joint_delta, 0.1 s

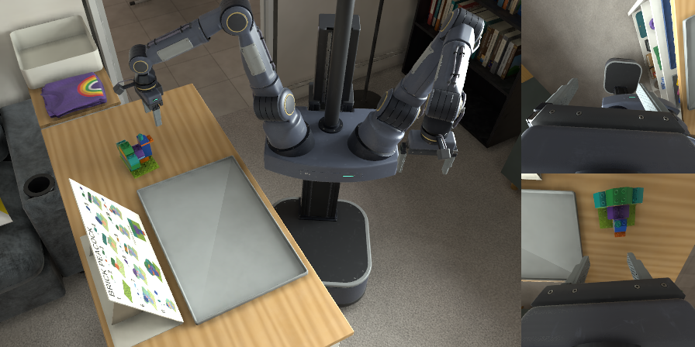R joints 21 -2 -57 93 -6 68 -24, 117 -597 214, 0 -1 -100, -79 -61 0, 70. L joints -13 5 1 94 -20 86 17, 386 219 310, 0 0 -100, 0 -100 0, 110. Torso joints 543. Base. Camera 1352 -136 1348, -66 -6 -75, -7 100 -1

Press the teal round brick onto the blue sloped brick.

R486455529514448520547500 B500500500
